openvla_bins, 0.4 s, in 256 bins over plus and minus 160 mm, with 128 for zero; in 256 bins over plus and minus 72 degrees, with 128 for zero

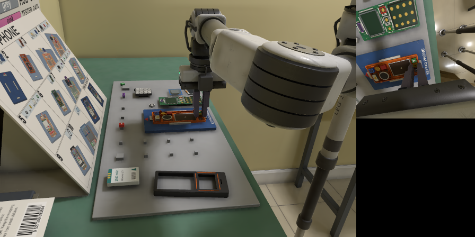R 58 -18 765, -2 88 48, 99 -4 12, 10. Camera 381, 3 -88 -47

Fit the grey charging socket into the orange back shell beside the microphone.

128 124 126 128 128 128 58
